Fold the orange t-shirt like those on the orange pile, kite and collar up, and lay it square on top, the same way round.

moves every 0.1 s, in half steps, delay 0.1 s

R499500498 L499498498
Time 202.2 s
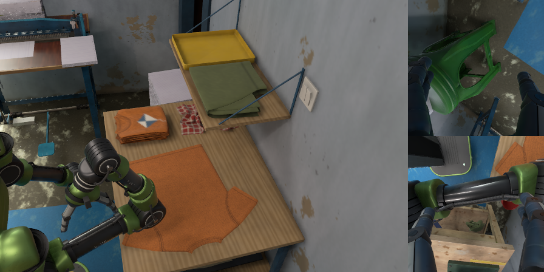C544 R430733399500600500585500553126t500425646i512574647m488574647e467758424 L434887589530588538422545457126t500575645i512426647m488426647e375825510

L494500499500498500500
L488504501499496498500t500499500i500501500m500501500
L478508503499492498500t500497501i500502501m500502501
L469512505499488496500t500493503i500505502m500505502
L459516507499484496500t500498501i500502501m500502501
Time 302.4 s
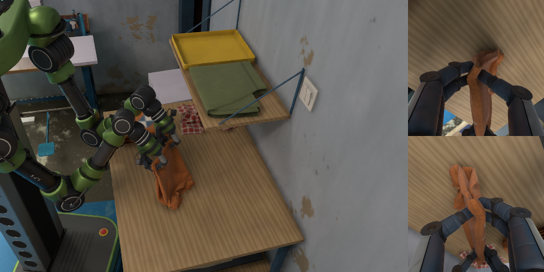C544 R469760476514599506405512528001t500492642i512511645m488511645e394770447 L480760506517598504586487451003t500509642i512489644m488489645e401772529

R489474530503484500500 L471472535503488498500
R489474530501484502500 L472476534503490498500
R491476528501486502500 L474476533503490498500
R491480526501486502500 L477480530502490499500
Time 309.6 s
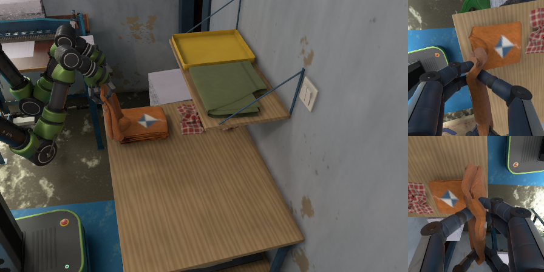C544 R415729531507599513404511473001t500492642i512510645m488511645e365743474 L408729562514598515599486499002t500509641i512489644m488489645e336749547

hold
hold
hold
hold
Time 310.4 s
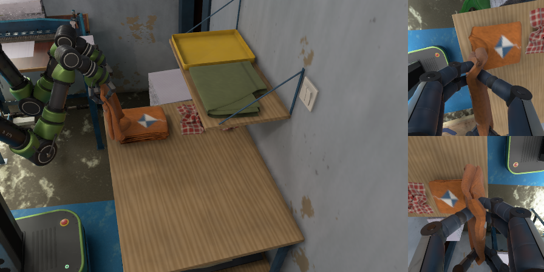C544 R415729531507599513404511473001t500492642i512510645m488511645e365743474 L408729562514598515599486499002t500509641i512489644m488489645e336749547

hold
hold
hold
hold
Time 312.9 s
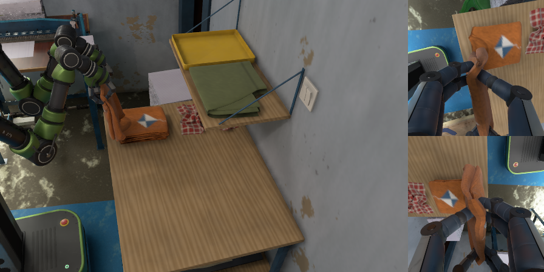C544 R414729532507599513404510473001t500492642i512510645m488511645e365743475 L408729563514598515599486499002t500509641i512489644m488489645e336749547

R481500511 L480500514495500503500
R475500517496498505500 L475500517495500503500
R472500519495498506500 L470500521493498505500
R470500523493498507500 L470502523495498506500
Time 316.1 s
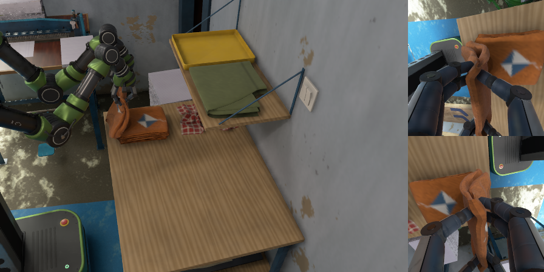C544 R430748551485599497404485478001t500493641i512511645m488511645e377732487 L424748583482598494598519502002t500508641i512489645m488488645e351741560

L510506500
hold
L499498498
hold
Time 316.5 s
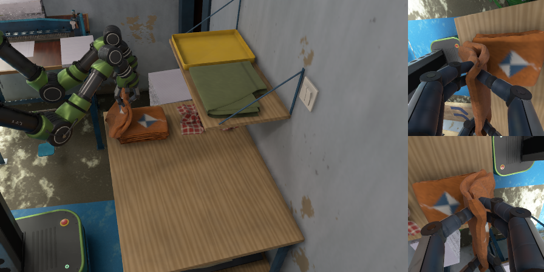C544 R431749551485599496403485479001t500493641i512511645m488511645e378731488 L425749583481598494598519502002t500508641i512489645m488488645e352741560

hold
hold
hold
R499498496
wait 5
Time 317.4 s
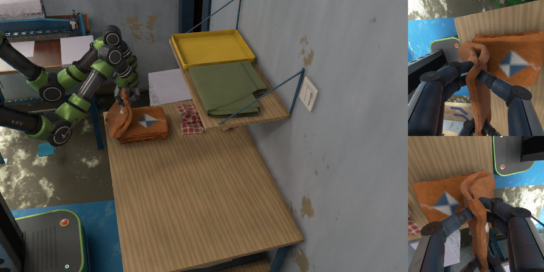C544 R431749551485599496403485479001t500493641i512511645m488511645e378731488 L425749583481598494598519502002t500508641i512489645m488488645e352741560

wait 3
R502502496 L502500499
R507504495 L506504498
R512508496 L512508499
R516510499498500501500 L516512501
R521514502 L521514502498500501500
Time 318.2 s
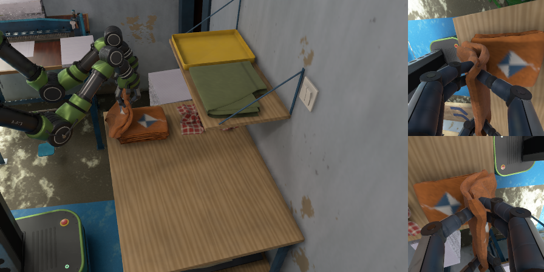C544 R433751551485599496404484479001t500493641i512511645m488511645e378731487 L427751583481598494598519502002t500508641i512489645m488488645e353740561

R524518503 L525518504
R528522505497502500500 L528520505497498502500
R529524504 L528524505497498502500
R529524504496502498500 L528524505497498502500
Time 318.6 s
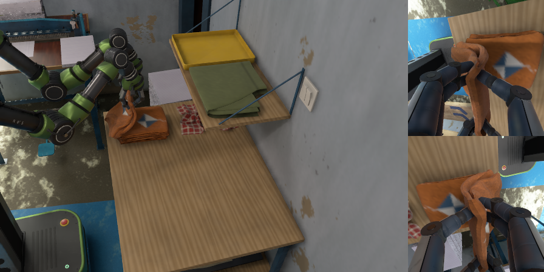C544 R438754553485599495403484480001t500493641i512511645m488511645e380729488 L432754584480598492598521503002t500508641i512489645m488488645e355739561

R528524502 L528524505
R527524503 L528524505498498501500
R527524503499500498500 L528524505498498501500
R528526505499500498500 L528524505
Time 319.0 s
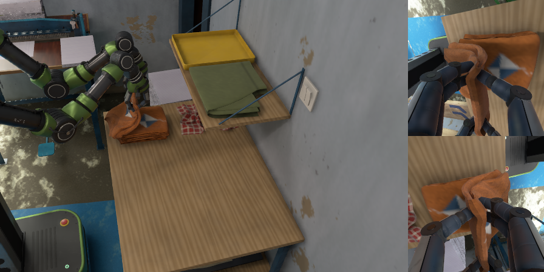C544 R442758553485599493403484480001t500493641i512511645m488511645e382728489 L436758585479597490598522503002t500508641i512489645m488488645e357737562

R527526503 L528524505498498501500
R528526502499500498500 L527526503
R527526503499500498500 L525526504498498501500
R527526503499500498500 L525526504
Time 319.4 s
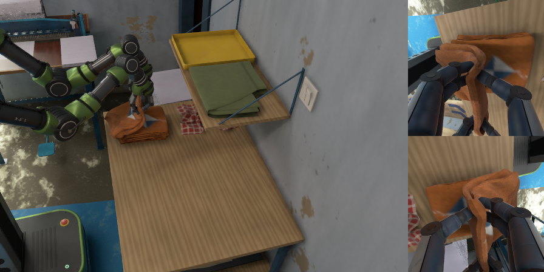C544 R447763555486599492403484481001t500493641i512511645m488511645e384726490 L441763586478597489597523504002t500508641i512489645m488488645e360736563

R527528503499500498500 L526526506497498500500
R526528502499500498500 L525528504
R527528503499500498500 L525528504500498500500
R525526504 L525526504500498500500
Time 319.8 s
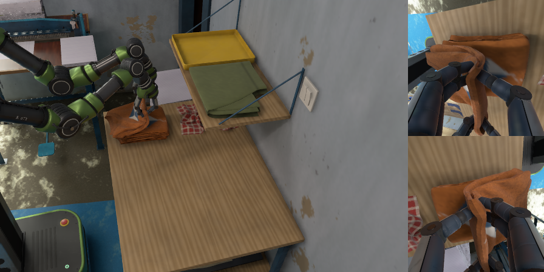C544 R451767555486599491403485481001t500493641i512511645m488511645e387723491 L445767587478597488597523504002t500508641i512489645m488488645e362734564

R524528503 L525526504500496500500
R526528502 L525528504
R526528502 L525528504
R527526503 L527526503500498500500
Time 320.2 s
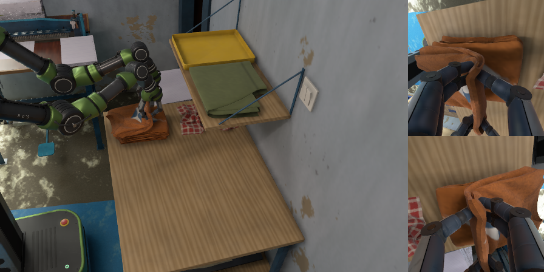C544 R455772556486599491403485481001t500493641i512511645m488511645e389720493 L449772588477597487597524505002t500508641i512489645m488488645e365731565

R527526503 L527526503
R527524503 L527526503502496499500
R524526503 L525524504
R521522502 L522520504
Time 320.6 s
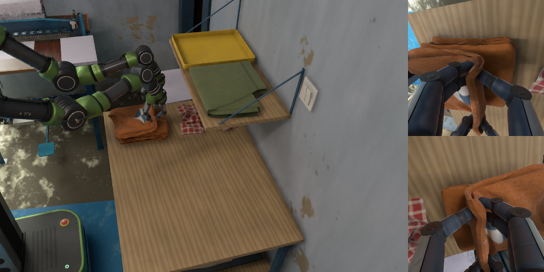C544 R460777558486599491403485481001t500493641i512511645m488511645e392716494 L454777589477597487597524507002t500508641i512489645m488488645e368729565

R518518502 L517516503500498500500
R514512500 L514512502
R512510499 L510510500
hold
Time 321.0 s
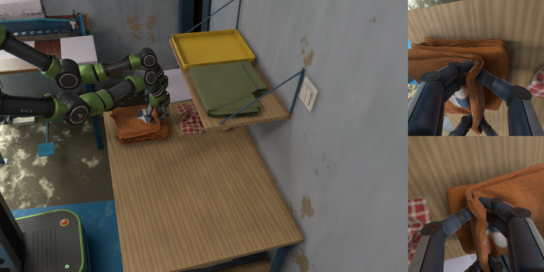C544 R463779558486599491403485481001t500493641i512511645m488511645e395712496 L456779590477596487597524508002t500508641i512489645m488488645e370726566

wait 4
L499498498
hold
hold
R498498497499500498500 L502498499502500499500
R499498496499502498500 L503498498502502499500
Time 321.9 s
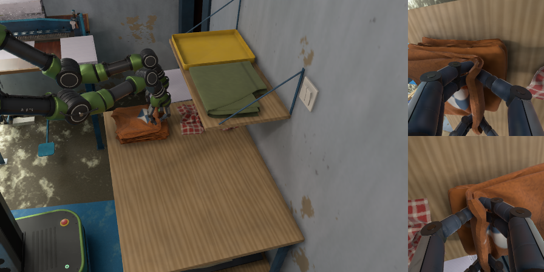C544 R463780558486599491403485481001t500493641i512511645m488511645e395711496 L457780590477597487597524508002t500508641i512489645m488488645e371726566

R499498496499504498500 L504498499500504497500
L506498501500504497500
R499498498500506497500 L507498500500506497500
R499498498500506497500 L507496500500506497500
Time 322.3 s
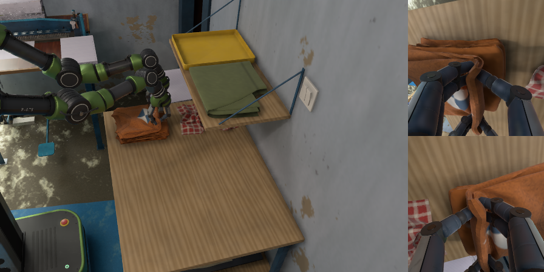C544 R463780558487599491403486483001t500493641i512511645m488511645e395711497 L458780590478597488597523506002t500508641i512489645m488488645e371725566

R499498498500506497500 L507496500499506496500
R500498497500506497500 L507498500499504496500
R500498497500506497500 L508498501499504496500
R500498497500506497500 L508498501500506497500
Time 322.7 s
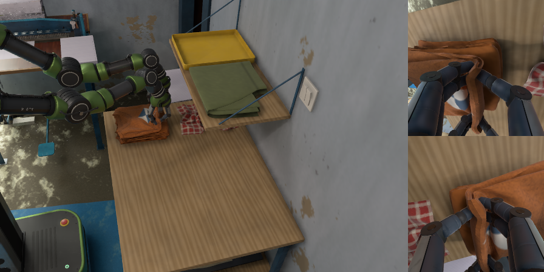C544 R464780559488599492402487486001t500493641i512511645m488511645e395710497 L460780590480597488598521503002t500508641i512489645m488488645e372725567

L507498500500506497500
R498498497499506498500 L509498499500506497500
R499498496499506498500 L509498499499506496500
L507498500
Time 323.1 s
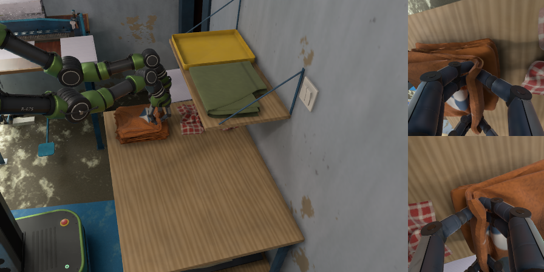C544 R464780559489599492401488490001t500493641i512511645m488511645e395710498 L461780591481598489598519499002t500508641i512489645m488488645e373723567

R498498497500504497500 L506498501500504497500
R498498497
R498498497500502497500 L502496499500502497500
hold
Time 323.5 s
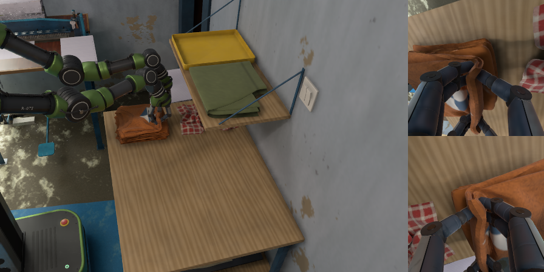C544 R464780559490599492401489491001t500493641i512511645m488511645e395710498 L462780591482598489598518498002t500508641i512489645m488488645e373723567

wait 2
L499498498
R499498496t500513494i500487494m500487494 L500498497t500487494i500512495m500513495
R502498496t500501500i500497499m500497499 L502498496502500499500t500499500i500502499m500503499
R505498497500500497500t500491503i500506501m500505501 L503498498502500496500t500510503i500494501m500495501
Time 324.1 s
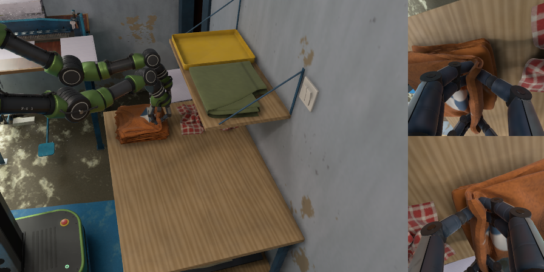C544 R464780559490599492401490492001t500492642i512511645m488511645e395710498 L463780591483598489598517497003t500508642i512489645m488488645e373723567

R505498497502502496500t500484504i500512502m500512502 L503500498t500516504i500488502m500489502
R505500497t500488503i500508501m500508501 L503500498502500496500t500512503i500491502m500492501
R505500497502500496500t500486502i500510501m500511501 L505500497502500496500t500512502i500490501m500490501
R507498495502500496500t500495500i500504500m500504500 L505500497501500494500t500504500i500496500m500496500
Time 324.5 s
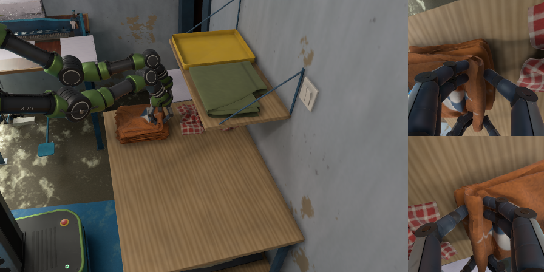C544 R466780559492599493401491492027t500477646i512521647m488521647e395709498 L464780591485598490599515497029t500524646i512478647m488478647e373723567

R508498497502500496500t500494500i500507500m500506500 L505500497501500494500t500505500i500494500m500494500
R507498495502500496500t500498500i500504500 L505498497501500494500i500497500
R506498498502500496500t500496500i500506500m500506500 L505498497504502495500t500505500i500495500m500495500
R505498497501500494500m500504500 L505498497504502495500t500503500
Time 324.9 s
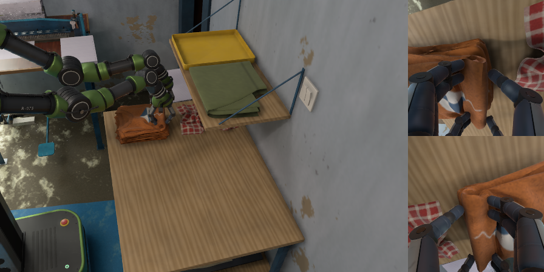C544 R467780559494600493401493492037t500472646i512526647m488526647e396710497 L465780591487599491599513497038t500528646i512473647m488473647e372724567

R505498497501500494500t500495500i500505500m500505500 L505498497t500504500i500495500m500495500
R505498497504500495500t500497500 L505498497501500494500
R505498497504500495500t500497500i500503500m500503500 L505498497t500503500i500497500m500497500
R505498497m500502500 L505498497501500494500
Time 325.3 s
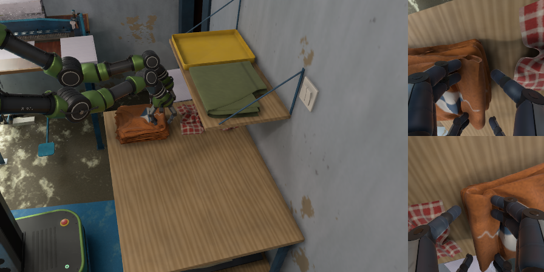C544 R469780559497600495400496492047t500467646i512532647m488531647e395711497 L466780591490599492599510497047t500533646i512468647m488468647e372724566

R505496497
hold
hold
hold
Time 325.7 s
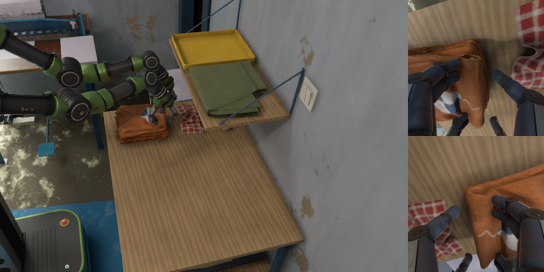C544 R470780559498600495400497492049t500466646i512532647m488532647e395710497 L467780591491599493600508497049t500534646i512468647m488468647e372725566

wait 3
R495496496 L498498497
hold
hold
R497498495
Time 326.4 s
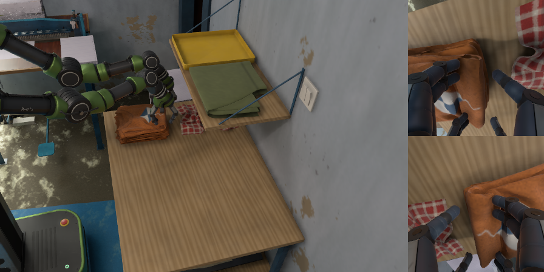C544 R469780559498600495400497492049t500466646i512532647m488532647e395711497 L467781591491599493600508497049t500534646i512468647m488468647e372725566

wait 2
R499494496 L498494497
R500492497 L498490497
R503486498 L499486498
R503480498 L499480498
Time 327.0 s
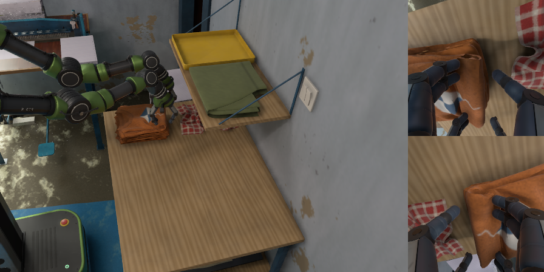C544 R470779559498600495400497492049t500466646i512532647m488532647e395710497 L467780591491599493600508497049t500534646i512468647m488468647e372725566

R503472498 L499472498
R500466497t500497500i500503500m500503500 L498466497t500503500i500497500m500497500
R495458493500498497500 L491460497502498499500
R488454489t500497500i500504500m500504500 L483454497503496498500t500503500i500496500m500496500
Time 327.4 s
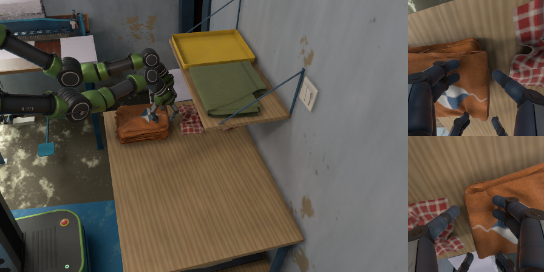C544 R470775559498600495400497492052t500464646i512534647m488534647e395711497 L467775591492599493600508497053t500536646i512466647m488466647e372725566

R475450486500496497500t500496500i500504500m500504500 L471450496502494496500t500504500i500496500m500496500
R465446481500494497500i500504500m500504500 L458446495502492496500i500496500m500496500
R458446478502494499500t500495500i500505500m500505500 L448444495502492496500t500505500i500495500m500495500
R451446476502494499500 L439446494503492498500
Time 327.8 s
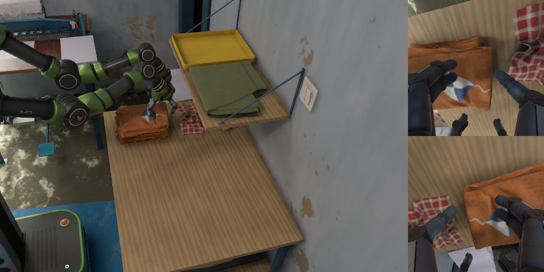C544 R466767557500600496401499489061t500460646i512539647m488539647e391718493 L461767591494600494600506501061t500540646i512461647m488462647e367730565

R448450475502492499500t500495500i500505500m500505500 L437448493503494498500t500505500i500495500m500494500
R446452475500492497500 L435452494502494499500m500496500
R442456472499492498500t500494500i500506500m500506500 L432454494500494497500t500506500i500494500m500494500
R439458472500492500500t500496500i500504500m500504500 L429458493500494497500t500504500m500496500
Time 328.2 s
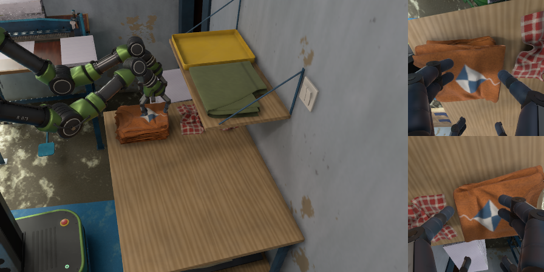C544 R458759554501600497401501485071t500455646i512544647m488544647e385726489 L451759590497600495600504505072t500545646i512456647m488456647e360735563

R442462472500492500500t500494500i500506500m500506500 L432462494500494497500t500506500i500494500m500494500
R446468475 L438468495502494499500
R456476479500496500500t500495500i500506500m500506500 L449474494t500505500i500495500m500495500
R466482482500496500500t500496500m500504500 L462482495
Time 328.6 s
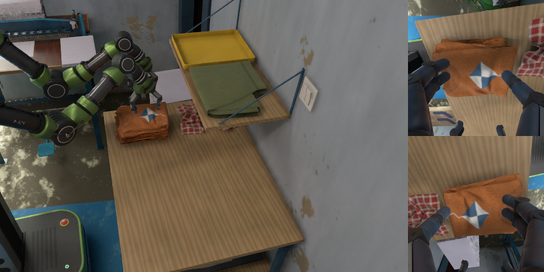C544 R450754550502600497402501482082t500450646i512549647m488549647e381731486 L442755590498600495600502508082t500550646i512451647m488451647e354739562

L477488494
R488494494 L488494496
L493496497500500500500
hold
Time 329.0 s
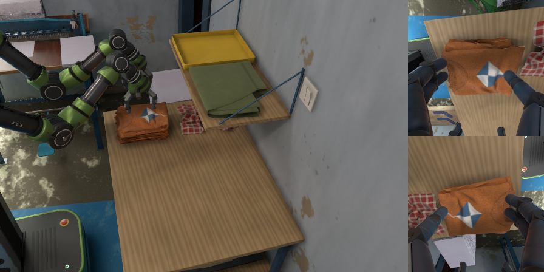C544 R447753549502600497402501480088t500447646i512552647m488552647e379732485 L439753589498600496600502508087t500553646i512449647m488449647e353740562

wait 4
R500500497
hold
hold
R499498498
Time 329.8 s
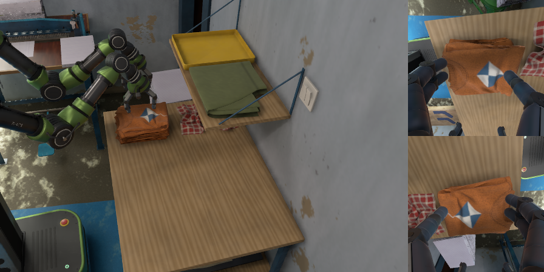C544 R447753549502600497402501480088t500447646i512552647m488552647e379732485 L439753589498600496600502508087t500553646i512449647m488449647e353740562

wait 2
R491496494t500497500i500504500m500504500 L491496497t500504500i500496500m500496500
R480494489t500495500i500505500m500505500 L479494498t500505500i500495500m500495500
R467492481t500494500i500506500m500506500 L462492498t500506500i500494500m500494500
R455488478 L447488498502502499500t500505500i500495500m500495500
R443486471t500495500i500505500m500505500 L433484495t500505500i500495500m500495500
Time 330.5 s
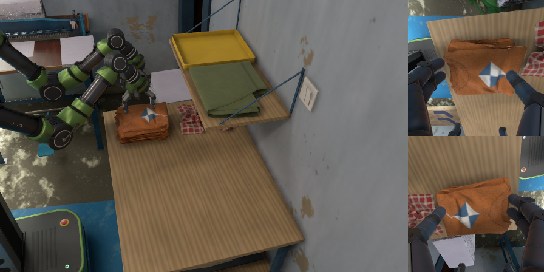C544 R444752547502600497402501480099t500441646i512558647m488558647e377734484 L434752589499600496600502508099t500559646i512443647m488442647e350742561

R434484468t500495500i500505500m500505500 L424482497500504497500t500505499i500495499m500495499
R432482465t500495500i500505500m500505500 L419482496t500505499i500495499m500495499
R432482465t500495500i500505500m500505500 L417482497500504497500t500505500i500495500m500495500
R429482464t500496500i500504500m500505500 L417482497t500505500i500495500m500495500
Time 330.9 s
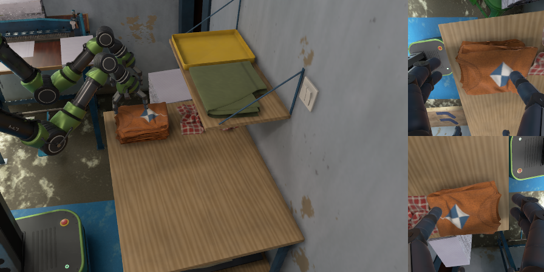C544 R433749542502600497402502480112t500435646i512564647m488564647e372738480 L422749589500600496600500506111t500565645i512437646m488436647e342745560

R429482464t500495500i500505500m500505500 L417482497t500503500
R429482464i500504500m500504500 L417480497500502500500t500504500i500496500m500496500
R430482463t500496500i500505500m500504500 L417480497500504500500t500504500i500496500m500496500
R434482465t500496500m500504500 L422482496502504499500t500505500i500495500m500495500
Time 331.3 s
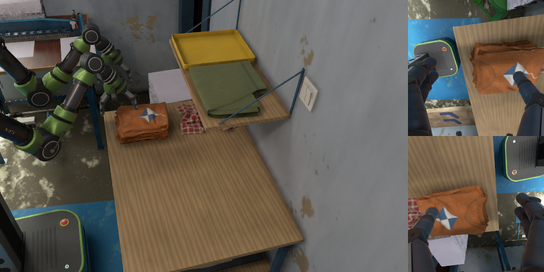C544 R422746537502600497402502480123t500429646i512570647m488570647e366742476 L409747589501600496600499505122t500570645i512431646m488431647e335748559

R439484469t500496500i500504500m500504500 L429484496
R451488476500500503500t500497500 L443488496t500503500i500497500m500497500
R465490481 L458490495500502500500i500498500
R479494488 L474494498
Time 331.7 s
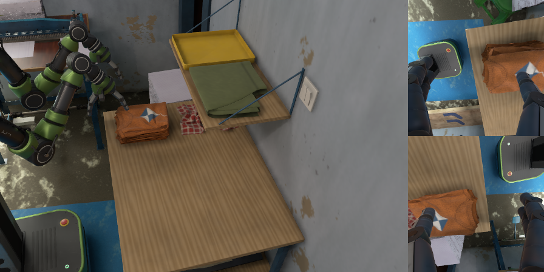C544 R414744533502600497402501480126t500425646i512574647m488574647e363744474 L400745589502600497600498504126t500574645i512427646m488427646e329750557

R490496492
hold
L498498497
hold
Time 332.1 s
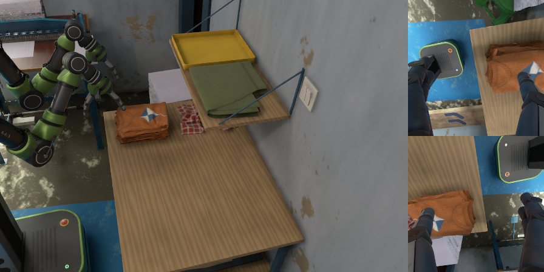C544 R413744532501600497402501480126t500425646i512574647m488574647e362744474 L398744589502600497600498503126t500575645i512426646m488426646e328750557

hold
hold
hold
hold
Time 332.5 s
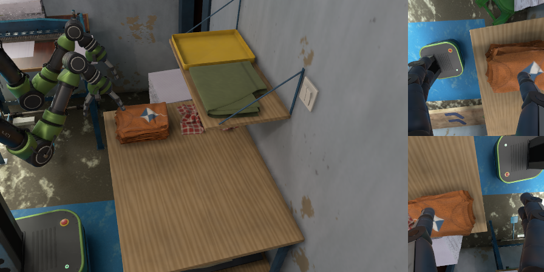C544 R413744532501600497402501480126t500425646i512574647m488574647e362744474 L398744589502600497600498503126t500575645i512426646m488426646e328750557

hold
hold
hold
hold
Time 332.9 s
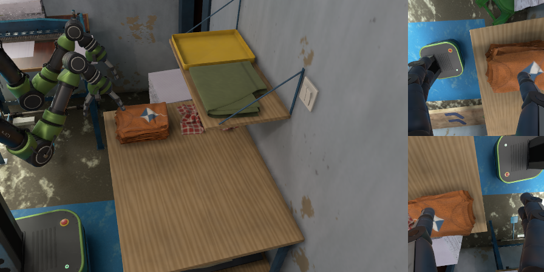C544 R413744532501600497402500480126t500425646i512574647m488574647e362744474 L398744589502600497600498503126t500575645i512426646m488426646e328750557

done
